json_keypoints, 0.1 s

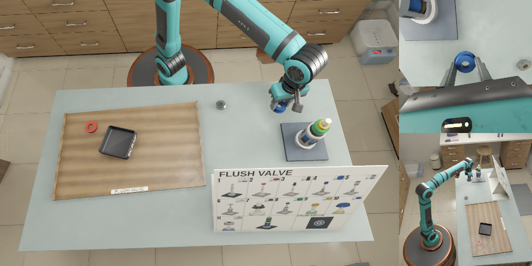R 721 87 969, 0 0 -100, -41 -91 0, 43. Base. Camera 868 -363 1688, -31 20 -93, 60 80 -3
{"arm": {"points": [720.6, 86.4, 1088.9, 733.4, 115.2, 968.9, 707.9, 57.9, 968.9]}, "base": [0.0, 0.0, 0.000]}

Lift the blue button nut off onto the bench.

{"arm": {"points": [708.9, 85.8, 1029.7, 718.2, 109.3, 909.6, 697.9, 61.9, 909.9]}, "base": [0.0, -0.1, 0.000]}
